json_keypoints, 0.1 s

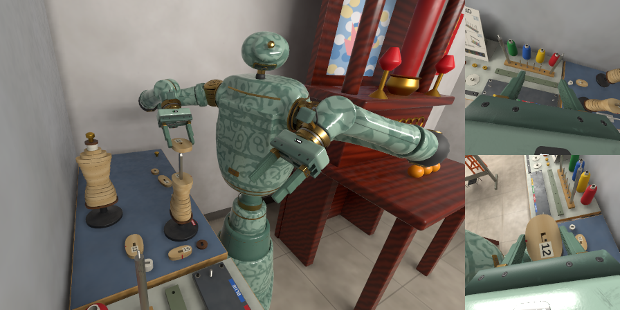R 372 -52 1177, 21 69 -70, 96 -29 0, 66. L 452 351 1237, 73 -21 -65, -26 -96 1, 67. Base. Camera 806 567 1485, -68 -60 -42, -69 72 8
{"right": {"points": [347.8, -134.4, 1260.5, 331.2, -39.5, 1176.9, 413.7, -64.5, 1176.7]}, "left": {"points": [363.7, 376.1, 1315.2, 440.2, 309.4, 1237.8, 463.2, 393.2, 1237.1]}, "base": [0.0, 0.0, 0.000]}

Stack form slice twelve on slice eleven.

{"right": {"points": [346.8, -135.0, 1244.0, 332.2, -40.8, 1160.3, 411.0, -64.6, 1160.2]}, "left": {"points": [363.5, 375.9, 1315.3, 440.1, 309.2, 1238.0, 463.1, 393.1, 1237.3]}}
